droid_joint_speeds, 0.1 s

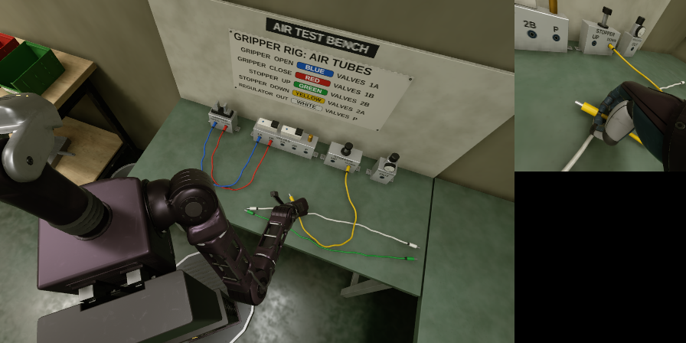R joints -37 7 42 97 6 -37 68, 150 -488 10, 36 2 -93, 2 -100 -1, 0, tips 15 29 90, 16 45 91, 5 36 58, -8 33 52, -17 33 47. Torso joints 865. Base. Camera -177 -215 1046, 44 -16 -89, -32 -95 1

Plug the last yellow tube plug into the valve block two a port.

[-0.19, 0.05, 0.07, 0.44, 0.37, -0.22, 0.48, 1.00, 0.000, 0.000, 0.000, 0.000, 0.000, 0.000, 0.000, 0.000, 0.000, 0.001, -0.001, -0.015, 0.000, 0.000, 0.000, 0.001, 0.000, 0.000, 0.00]
